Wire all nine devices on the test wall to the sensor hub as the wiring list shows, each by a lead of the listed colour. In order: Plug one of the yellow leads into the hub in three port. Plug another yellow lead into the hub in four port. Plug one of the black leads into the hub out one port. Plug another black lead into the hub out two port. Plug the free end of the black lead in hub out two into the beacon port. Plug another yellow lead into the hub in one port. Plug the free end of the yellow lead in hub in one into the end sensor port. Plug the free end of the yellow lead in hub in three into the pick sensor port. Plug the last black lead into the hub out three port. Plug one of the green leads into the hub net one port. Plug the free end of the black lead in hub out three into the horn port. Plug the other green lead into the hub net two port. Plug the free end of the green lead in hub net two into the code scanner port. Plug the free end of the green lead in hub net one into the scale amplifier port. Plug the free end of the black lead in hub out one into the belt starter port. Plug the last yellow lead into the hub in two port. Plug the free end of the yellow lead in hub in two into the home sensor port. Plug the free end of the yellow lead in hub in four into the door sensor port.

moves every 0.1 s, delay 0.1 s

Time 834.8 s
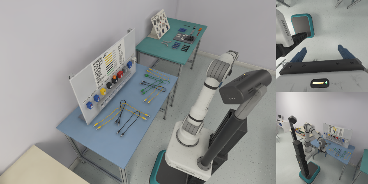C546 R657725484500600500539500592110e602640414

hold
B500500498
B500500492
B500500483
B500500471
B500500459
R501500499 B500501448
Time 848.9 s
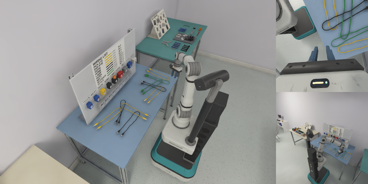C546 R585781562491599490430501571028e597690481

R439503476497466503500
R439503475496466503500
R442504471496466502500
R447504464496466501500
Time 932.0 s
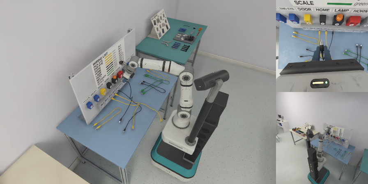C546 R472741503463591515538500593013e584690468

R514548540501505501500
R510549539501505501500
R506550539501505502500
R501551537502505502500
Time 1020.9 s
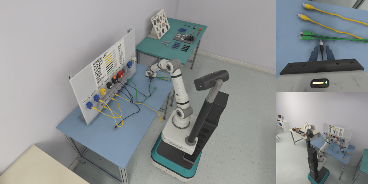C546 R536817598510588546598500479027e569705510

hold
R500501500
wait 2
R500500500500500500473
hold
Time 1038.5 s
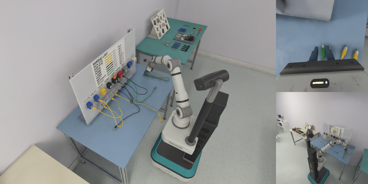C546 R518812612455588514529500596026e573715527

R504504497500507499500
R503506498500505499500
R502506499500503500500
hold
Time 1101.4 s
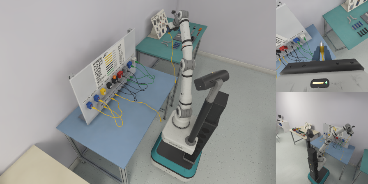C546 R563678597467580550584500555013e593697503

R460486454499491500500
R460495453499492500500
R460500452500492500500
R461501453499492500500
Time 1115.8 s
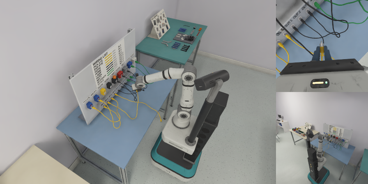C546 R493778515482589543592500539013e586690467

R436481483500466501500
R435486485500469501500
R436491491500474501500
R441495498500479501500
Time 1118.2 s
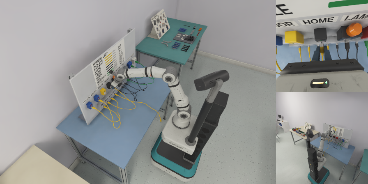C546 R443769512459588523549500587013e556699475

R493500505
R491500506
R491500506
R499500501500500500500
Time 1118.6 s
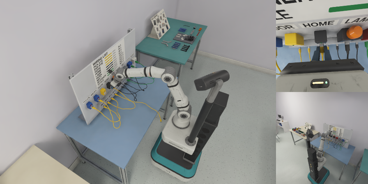C546 R442769513460589522549500587013e554700476

R499500501501500501500
hold
hold
hold
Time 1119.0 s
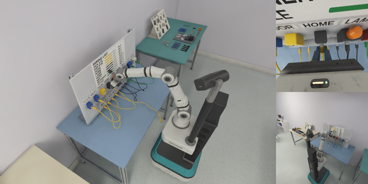C546 R442769513460589523549500587013e554700476

hold
R500500501500501501500
R501500500
R502499500
hold
R502499500500500500500
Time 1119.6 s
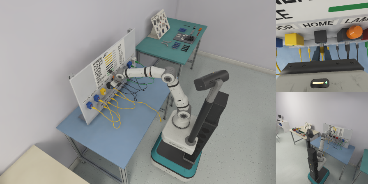C546 R442769513459588523549500587013e555700475

hold
hold
R501499500
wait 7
R500500500500500500514
R500500500500500500513
hold
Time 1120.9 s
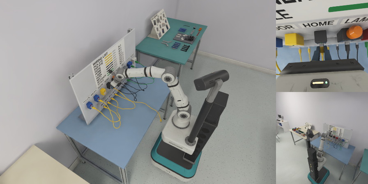C546 R442769513459588523549500587013e555700475

hold
R502497499
R508489497
R518482493500499500500
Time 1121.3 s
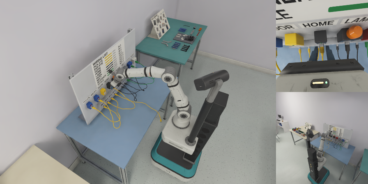C546 R442769513459588523549500587026e555700475

R533483488500492500500
R545489485500484499500
R550500485500476499500
R547509485500472499500
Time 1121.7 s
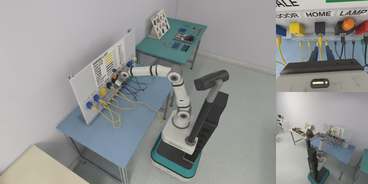C546 R453763509457588519540500592026e567694473

R542515487499469499500
R539514488499468498500
R538514488500467498500
R538513488501466498500
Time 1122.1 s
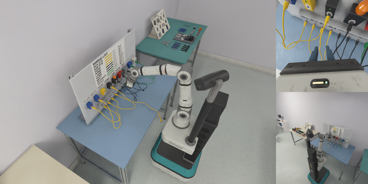C546 R473768503455589497494500600026e584690470

R539514488501465498500
R539514488501464498500
R539514488501463498500
R539513489501463499500
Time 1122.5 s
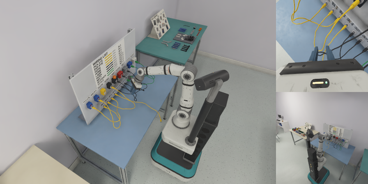C546 R486773499461590480454500589026e588690469

R539513490501463499500
R540514490501463498500
R541514490501463498500
R542514491501463499500
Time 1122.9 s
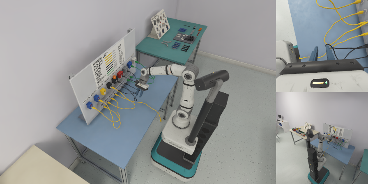C546 R504779494479591464413500550026e590690469

R543514491502463500500
R544516491502463500500
R544521491502463499500
R543528493502464499500
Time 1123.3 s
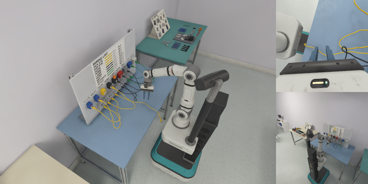C546 R522785490499592460400499501026e593689468

R537537494502465500500
R529543495501470500500
R516540498501479500500
R507530500501489500500
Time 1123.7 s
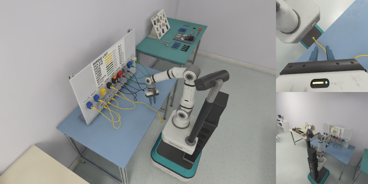C546 R534798488514593465408499461026e591689469

R502516500
R500506500500499500500
R500501500
hold
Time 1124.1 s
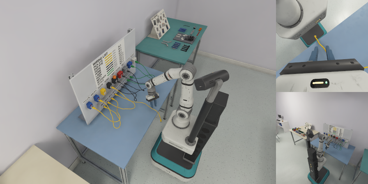C546 R536806488518593467412500452026e586690471

hold
hold
R496508498500499500500
R493516497501497500500
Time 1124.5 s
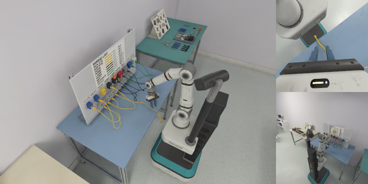C546 R536806488518593467412500452026e586690471

R493520497
R496518498500498500500
R499514499
R500511500
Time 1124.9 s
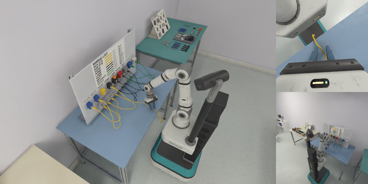C546 R534814487519593468414500449026e579691474

R500506500
R500503500
hold
hold
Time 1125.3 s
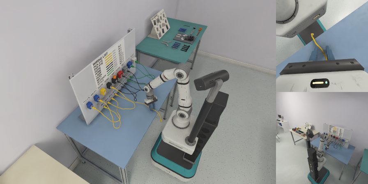C546 R534816487519593468414500449026e577692476

hold
hold
hold
hold
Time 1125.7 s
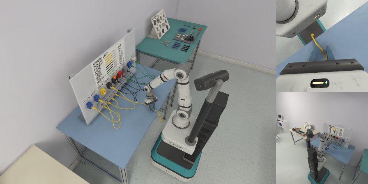C546 R534816487519593468414500449026e577692476

hold
hold
hold
hold
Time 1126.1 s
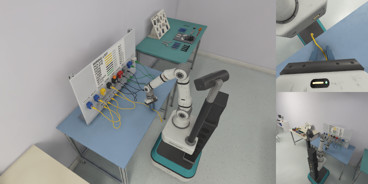C546 R534816487519593468414500449026e577692476

hold
hold
hold
hold
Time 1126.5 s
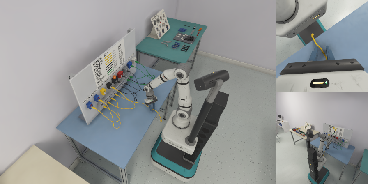C546 R534816487519593468414500449026e577692476

hold
hold
hold
hold
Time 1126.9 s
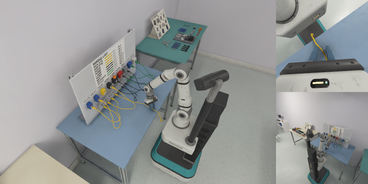C546 R534816487519593468414500449026e577692476

hold
hold
hold
hold
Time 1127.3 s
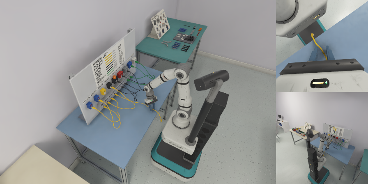C546 R534816487519593468414500449026e577692476

hold
R500503500
R500505500
R500505500
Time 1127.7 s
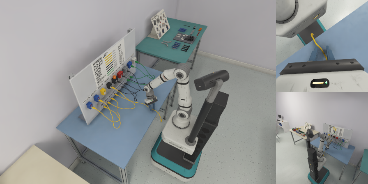C546 R534817487519593468414500449026e577692476

hold
hold
hold
hold
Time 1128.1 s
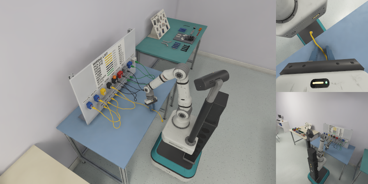C546 R534818487519593468414500449026e576692476

R500500500500500500474
hold
hold
hold
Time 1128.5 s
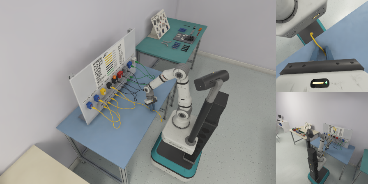C546 R534818487519593468414500449018e576692476

hold
hold
hold
hold
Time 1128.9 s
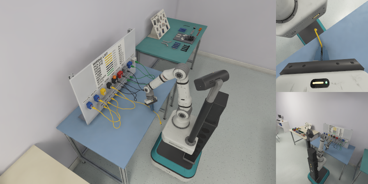C546 R534818487519593468414500449004e576692476

R500494501
R499483501
R497472502
R496464503
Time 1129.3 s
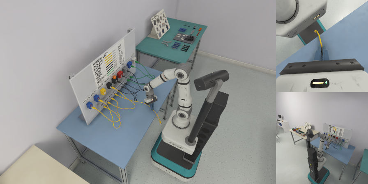C546 R533814487519593468414500449004e578692475

R495461504500501500500
R494459504500503499500
R492460504500506499500
R489460505500511499500
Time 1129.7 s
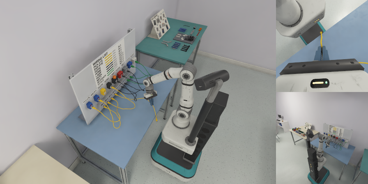C546 R531798489518593468413500451004e586690471

R488461506500515500500
R486462506499517500500
R485465506499518500500
R485470506500519500500
